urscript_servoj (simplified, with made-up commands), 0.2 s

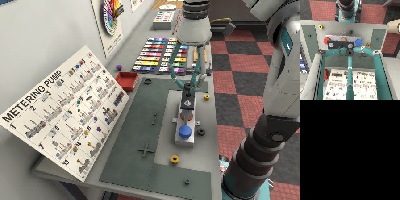R joints 124 14 -82 130 122 -83 44, 302 93 216, 0 0 -100, 32 95 0, 24, tips 0 -18 199, 16 9 199, -16 10 199. Torso joints 306. Base. Camera 236 533 550, 31 -68 -66, -93 -36 -7
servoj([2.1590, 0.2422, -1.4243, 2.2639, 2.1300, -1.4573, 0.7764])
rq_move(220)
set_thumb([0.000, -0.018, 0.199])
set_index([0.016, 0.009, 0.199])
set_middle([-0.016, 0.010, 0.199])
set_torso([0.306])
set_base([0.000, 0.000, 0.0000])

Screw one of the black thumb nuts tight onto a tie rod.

servoj([2.1464, 0.2384, -1.4424, 2.2790, 2.1054, -1.4415, 0.7871])
rq_move(242)
set_thumb([0.000, -0.013, 0.198])
set_index([0.009, 0.006, 0.197])
set_middle([-0.009, 0.006, 0.197])
set_base([0.000, 0.000, 0.0001])
